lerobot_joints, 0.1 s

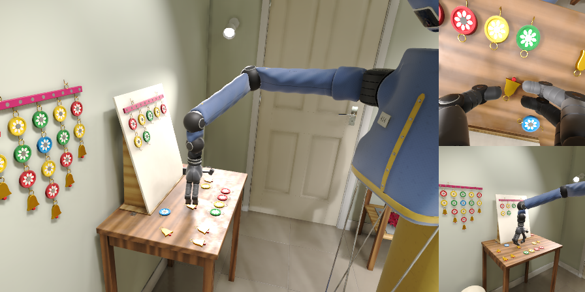R joints 87 45 -109 96 -70 -4 59, 765 -315 43, 0 1 -100, 14 99 1, 34, tips 0 -29 159, 15 27 160, -15 27 160. Torso joints 760. Base. Camera 771 805 720, -9 -93 -35, -100 7 6
{"j1.pos": 87.5, "j2.pos": 45.1, "j3.pos": -108.7, "j4.pos": 95.9, "j5.pos": -69.6, "j6.pos": -3.8, "j7.pos": 58.5, "grip.pos": 22, "thumb_x.pos": 0.0, "thumb_y.pos": -29.3, "thumb_z.pos": 158.9, "index_x.pos": 15.2, "index_y.pos": 27.5, "index_z.pos": 160.0, "middle_x.pos": -15.2, "middle_y.pos": 27.5, "middle_z.pos": 159.7, "t1.pos": 759.8, "forward.pos": 0.0, "left.pos": 0.0, "turn_left.pos": 0.0}

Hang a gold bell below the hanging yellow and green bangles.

{"j1.pos": 86.5, "j2.pos": 44.5, "j3.pos": -109.6, "j4.pos": 94.9, "j5.pos": -68.1, "j6.pos": -4.3, "j7.pos": 58.0, "grip.pos": 23, "thumb_x.pos": 0.0, "thumb_y.pos": -29.2, "thumb_z.pos": 159.0, "index_x.pos": 15.2, "index_y.pos": 27.6, "index_z.pos": 159.8, "middle_x.pos": -15.2, "middle_y.pos": 27.8, "middle_z.pos": 159.8, "t1.pos": 762.8, "forward.pos": 0.0, "left.pos": 0.1, "turn_left.pos": 0.0}
